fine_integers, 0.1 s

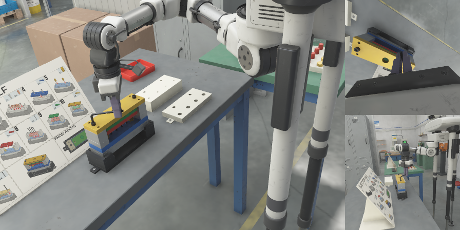R 563 223 179, 0 -1 -100, -66 75 0, 5. Base. Camera -93 735 698, 55 -62 -56, -79 -61 -10
56293,22276,17902,11040,-29386,97,483,0,0,0

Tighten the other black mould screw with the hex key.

55540,23334,17902,8567,-30195,94,0,2,4,1
